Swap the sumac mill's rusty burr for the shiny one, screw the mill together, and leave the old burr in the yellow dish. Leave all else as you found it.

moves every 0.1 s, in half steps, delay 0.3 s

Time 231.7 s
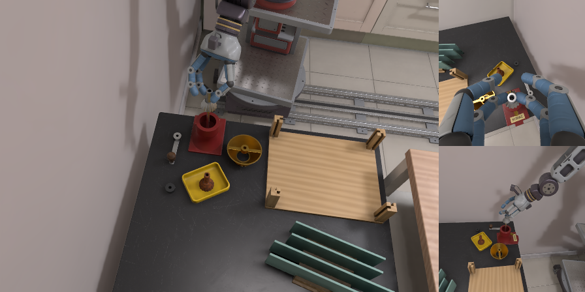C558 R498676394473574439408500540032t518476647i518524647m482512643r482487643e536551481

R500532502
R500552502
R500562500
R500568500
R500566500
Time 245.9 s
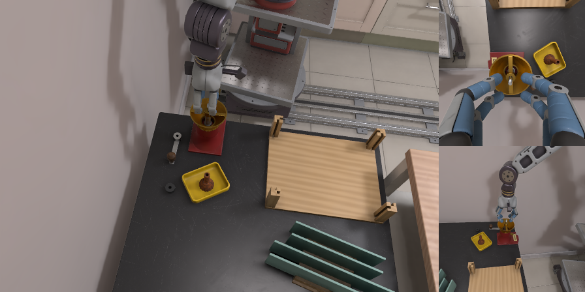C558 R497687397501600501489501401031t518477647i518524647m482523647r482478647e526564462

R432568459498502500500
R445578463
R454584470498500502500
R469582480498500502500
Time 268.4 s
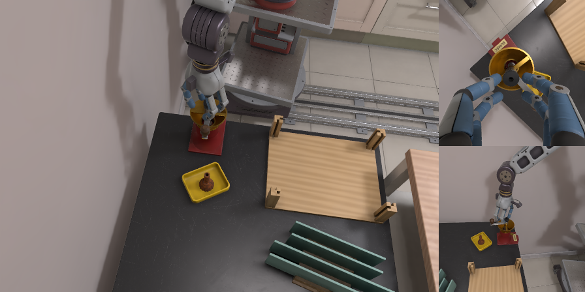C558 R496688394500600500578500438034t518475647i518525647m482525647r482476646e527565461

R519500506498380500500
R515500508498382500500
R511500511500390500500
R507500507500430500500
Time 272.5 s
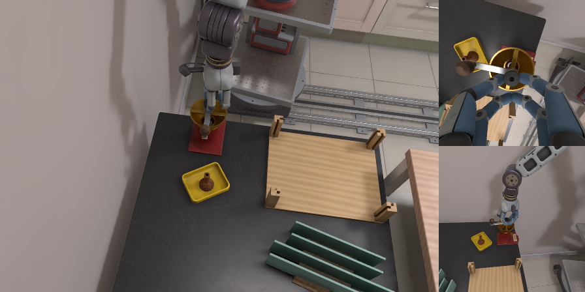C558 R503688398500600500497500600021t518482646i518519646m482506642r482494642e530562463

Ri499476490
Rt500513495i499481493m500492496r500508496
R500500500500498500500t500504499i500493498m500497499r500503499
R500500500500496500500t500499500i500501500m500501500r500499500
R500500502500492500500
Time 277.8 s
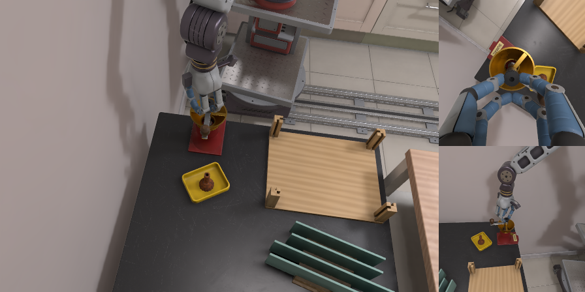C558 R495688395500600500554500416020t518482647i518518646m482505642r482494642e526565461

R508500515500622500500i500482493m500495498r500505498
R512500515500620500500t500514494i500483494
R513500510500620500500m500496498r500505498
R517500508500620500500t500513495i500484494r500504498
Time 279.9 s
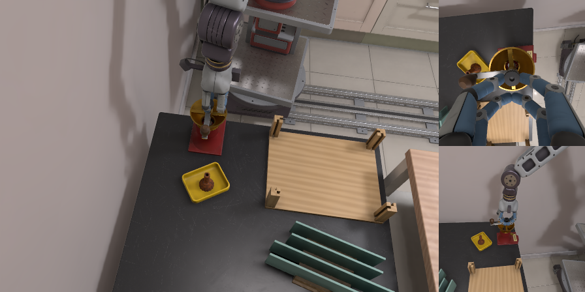C558 R503689397500600500518500598020t518483647i518519647m482506642r482494642e530563462

R500500502500494500500t500499500i500501500m500501500r500499500
R500500502500490500500
R499500506500462500500t500500499i500501500r500499500
R498500512500420500500t500499500i500501500m500501500r500499500
R496500517500392500500t500496499i500505499m500505500r500495500
R494500517500382500500t500493499i500508499m500513502r500488502
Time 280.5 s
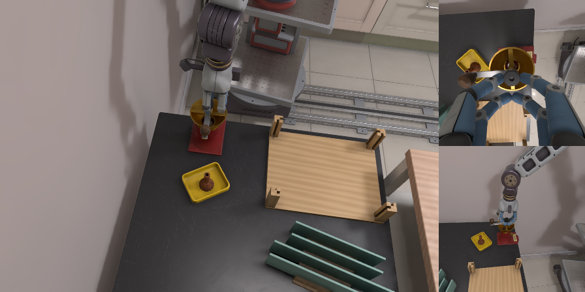C558 R503689397500600500514500599024t519480647i518521647m482507643r482492643e530563463

R490500513498380500500t500493499i500506500m500515503r500486503
R485500512498380500500t500498500i500502501m500512503
R483500508500380500500i500499501m500507502r500493502
R482500504500380500500i500497500m500504501
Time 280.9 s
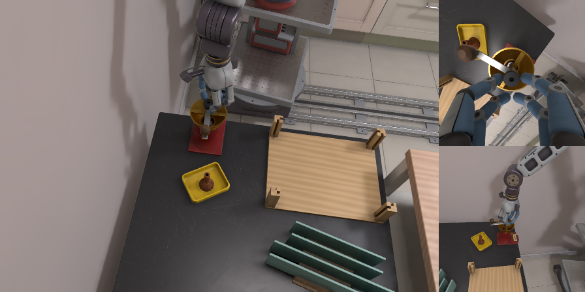C558 R502689400500600500446500584032t519477647i518524646m482511643r482488643e530562464

R482500500500380500500
R481500496498378500500
R483500492498378500500r500499500
R485500490500380500500
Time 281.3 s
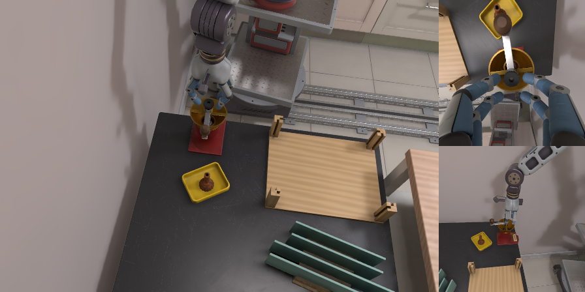C558 R499689402500600500401500511036t519474646i518526647m482523646r482477646e528561465

R488500485500380500500
R492500483498380500500
R496500482498380500500
R500500482500380502500
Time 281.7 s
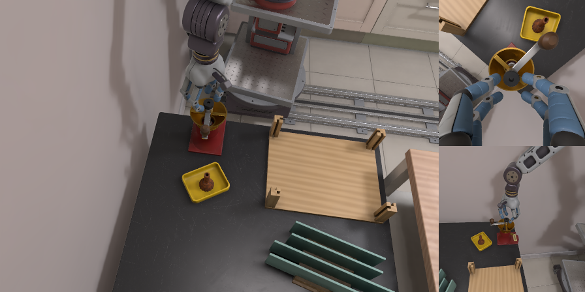C558 R495689401500600500430500429035t519475647i518525647m482524646r482476647e526563464

R504500483500380502500
R508498483500380500500
R510500485500380500500
R515502488500380500500
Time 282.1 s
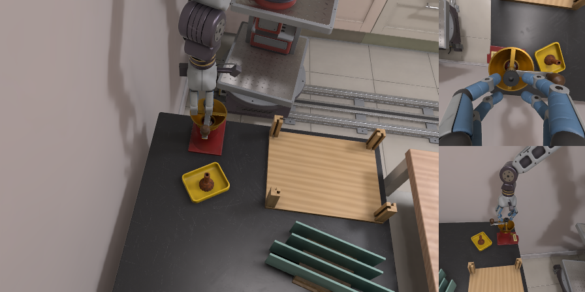C558 R494689397500600500512500401034t519475647i518525647m482524646r482475647e526565462

R517500492500380500500
R518500496500380500500
R518500500498380498500
R519500504500380498500
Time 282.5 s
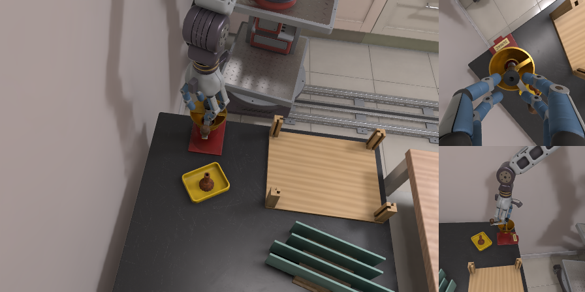C558 R496689394500600500585500447034t519475647i518525647m482524646r482475647e527566460

R517500506500380500500
R515500510498380500500
R510500511498408500500
R505498505500454500500
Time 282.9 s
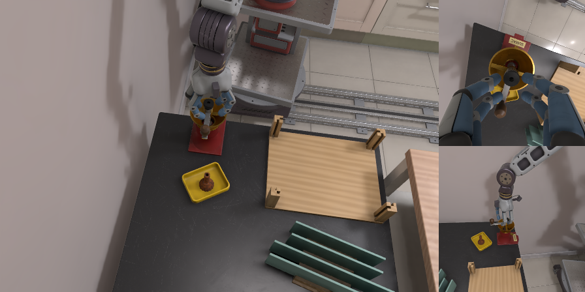C558 R500688393500600500594499533034t519475647i518525647m482524646r482475647e528565460

hold
R500500500
hold
R500500500500502500500t500503500i500496500m500497500r500504500
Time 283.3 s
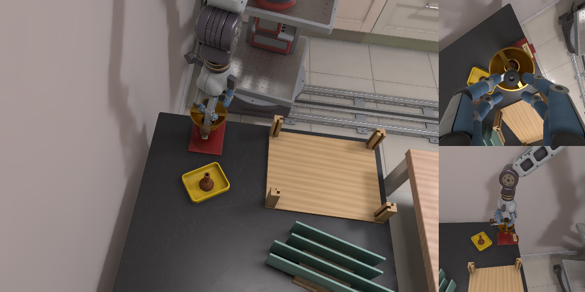C558 R502688395500600500556500583034t519475647i518525647m482524646r482475647e530564461

R500500500500504500500t500507500i500495500m500495500r500505500
R498500498500506500500t500510500i500495500r500505500
R498500498500510500500t500505500i500495500m500495500r500505500
R496500497500538500500t500499500i500499500m500495500r500505500
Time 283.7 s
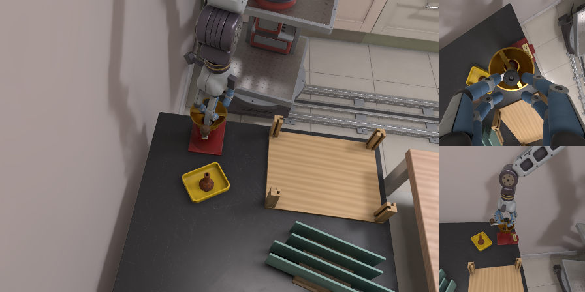C558 R502688395500600500556500583031t519476647i518523647m482523646r482477647e530564461

R491500493500580500500m500495500r500505500
R487502490500608500500t500509497i500491497m500493497r500507497
R483500492500618500500t500515495i500482493m500486494r500514493
R481500496502620500500t500519493i500476490m500481491r500519490
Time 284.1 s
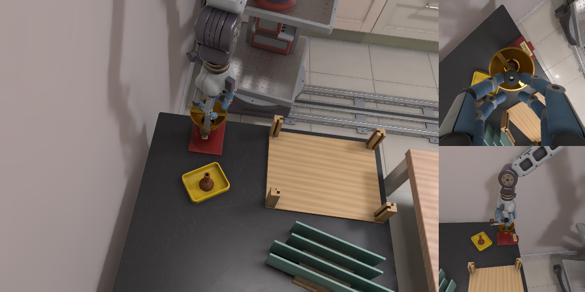C558 R502688394500600500572500569025t519480647i518521647m482517646r482483647e529564461

R482500500502620500500i500476490m500485493r500515493
R484500504500620500500t500518493i500476490r500510496
R485500508500620500500m500491496
R487500512500622500500
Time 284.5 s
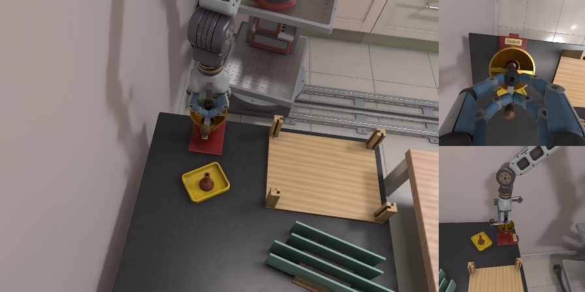C558 R498689393500600500599500489021t519482646i518519646m482506642r482494641e528566460

R490500513502622500500
R492500515502620500500
R496500517500620500500
R500500518500620500500
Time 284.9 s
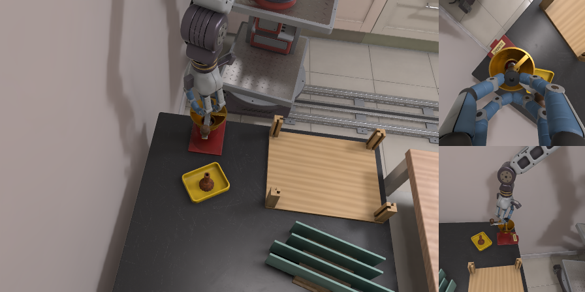C558 R495689395500600500553500415020t518482647i518519646m482506642r482495642e526565461

R504498518500620500500
R508500515500620500500
R512500513500620500500t500516494i500480492m500493497r500506497
R515500510500622500500i500479492m500492497r500507497
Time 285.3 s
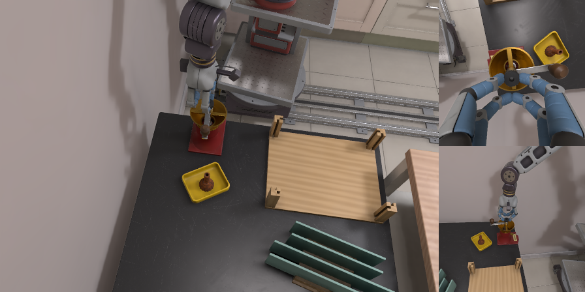C558 R494689399500600500468500405020t518482647i518518646m482506642r482495642e526564463

R517500506500622500500t500518493i500477490m500490495r500509496
R516500502500620500500t500517493i500479491m500492496r500507497
R518500500500620500500t500518492i500477490m500490495r500510495
R518500496500620500500
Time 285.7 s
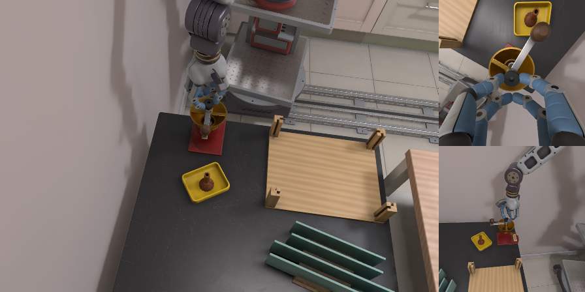C558 R497689402500600500406500466021t518482647i518518646m482506642r482495642e527562465

R517500492502620500500
R515500488502620500500
R510500485500620500500
R508500483500622500500
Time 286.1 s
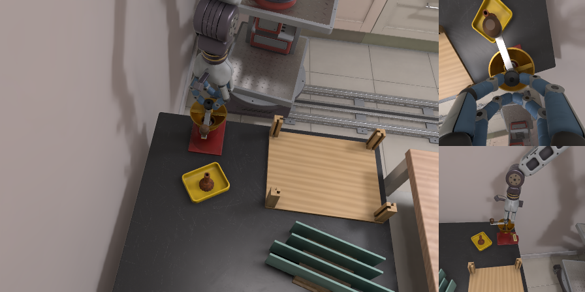C558 R501689401500600500415500552020t518482647i518518646m482506642r482495642e529561465

R504500481500622500500
R500500486500594500500
R501500494500546500500
hold
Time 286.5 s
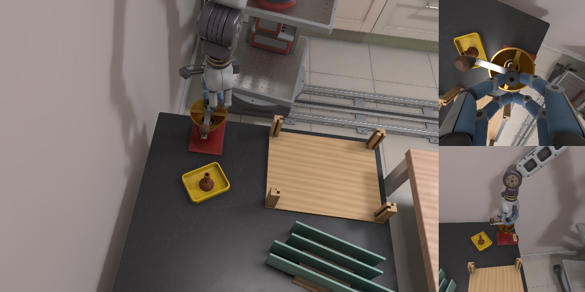C558 R503689398500600500487500599020t518482646i518519646m482506642r482495642e530562463

R500500500
hold
Rt500509497i500488496m500495498r500505498
R500498502500498500500t500499500i500499500m500499500r500501500
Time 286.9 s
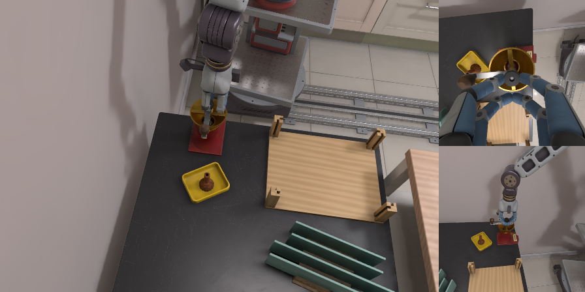C558 R503689397500600500519500598020t518483646i518519646m482506642r482495642e530563462

R500498502500494500500i500501500m500501500r500499500
R500500502500488500500
R501500506500464500500t500500499i500501500m500501500r500499500
R500500512500422500500t500499500m500501500r500499500
R496500517500394500500t500495500i500504500m500505501r500495501
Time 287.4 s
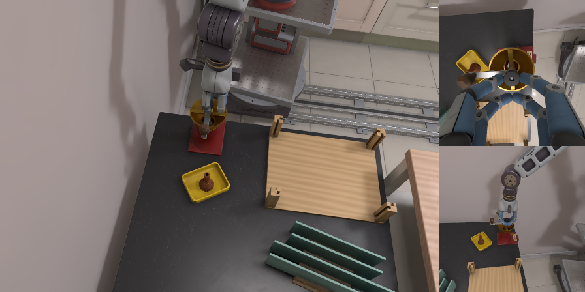C558 R503689397500600500516500599024t518480647i518520647m482507643r482493642e530563462

R492500515498384500500t500493500i500506500m500512502r500487502
R490500513498384500500t500493500i500506500m500514503r500486503
R487500512500384500500t500498500i500503500m500512503r500488503
R485500510500382500500t500501500i500499500r500493502
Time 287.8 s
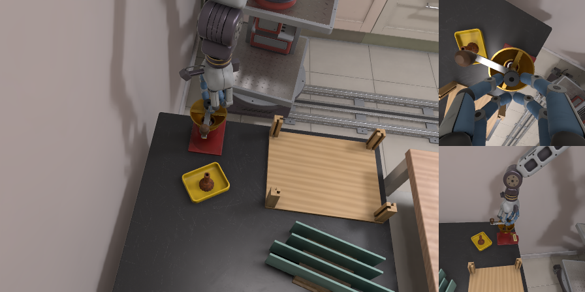C558 R503689399500600500457500590029t518477647i518523647m482510643r482491643e530562463

R483500506500382500500m500504501r500496501
R482500500500384500500
R481500496500384500500t500501500
R483500494500382500500
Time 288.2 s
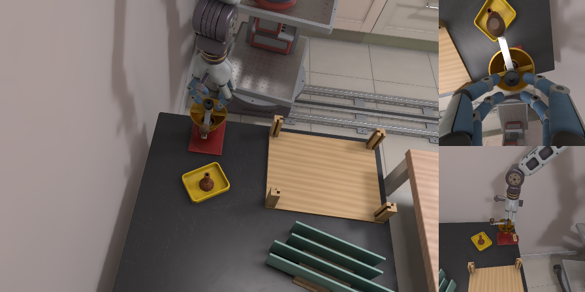C558 R500689402500600500403500525036t518474647i518526647m482523646r482477646e529561465

R485500492500382500500
R488500487498384500500
R490500485498384500500r500499501
R494500483500382500500
